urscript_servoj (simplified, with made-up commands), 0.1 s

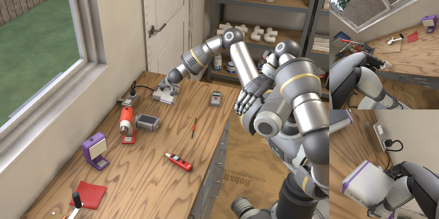R joints 33 130 -51 108 70 -51 60, 361 -682 131, -48 -26 -84, 59 -80 -9, 69, tips 13 -2 105, 18 80 105, 3 80 106, -10 79 102, -23 81 89. L joints 167 17 -64 103 -66 115 -84, 365 -23 491, 0 0 -100, -100 0 0, 81, tips 13 10 103, 18 -89 104, 3 -89 105, -11 -90 102, -24 -88 86. Torso joints 172. Camera 954 702 1179, -30 -73 -61, -92 39 -3
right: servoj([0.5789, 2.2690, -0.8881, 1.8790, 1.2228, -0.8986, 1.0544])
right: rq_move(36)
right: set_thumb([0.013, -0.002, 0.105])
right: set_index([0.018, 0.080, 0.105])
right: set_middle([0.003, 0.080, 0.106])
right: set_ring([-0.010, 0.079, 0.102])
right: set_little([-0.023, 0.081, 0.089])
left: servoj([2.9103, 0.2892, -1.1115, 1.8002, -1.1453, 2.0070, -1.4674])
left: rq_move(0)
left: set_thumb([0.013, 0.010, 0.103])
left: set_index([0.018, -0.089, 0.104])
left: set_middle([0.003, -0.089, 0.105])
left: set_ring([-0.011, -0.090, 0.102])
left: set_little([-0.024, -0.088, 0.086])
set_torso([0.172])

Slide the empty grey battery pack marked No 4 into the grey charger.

right: servoj([0.6758, 2.2513, -0.9518, 1.7998, 1.3503, -0.7724, 0.9156])
right: rq_move(84)
right: set_thumb([0.010, 0.034, 0.104])
right: set_index([0.017, 0.058, 0.105])
right: set_middle([0.003, 0.068, 0.105])
right: set_ring([-0.009, 0.074, 0.102])
right: set_little([-0.023, 0.080, 0.090])
left: servoj([2.9101, 0.2902, -1.1114, 1.8016, -1.1451, 2.0070, -1.4671])
